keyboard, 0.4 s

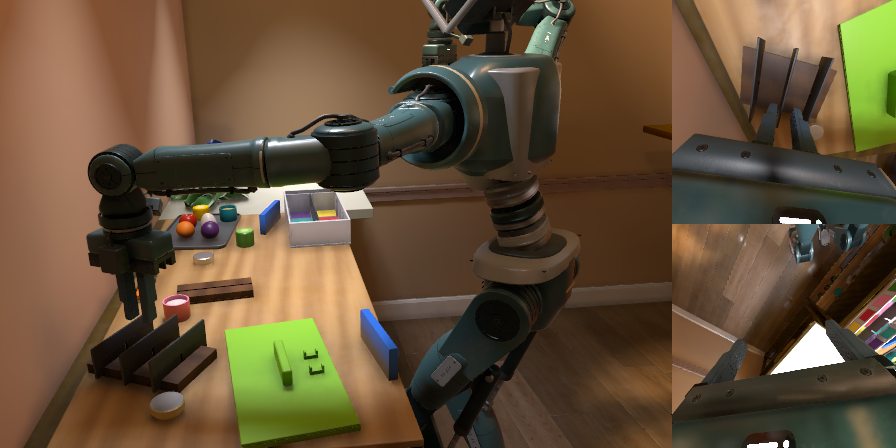R 269 172 1596, 0 100 0, -59 0 -81, 110. L -291 383 761, 1 100 1, 93 0 -36, 20. Base. Camera 1332, -1 32 95, 100 2 0

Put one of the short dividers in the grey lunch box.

L> a1 f7 s3
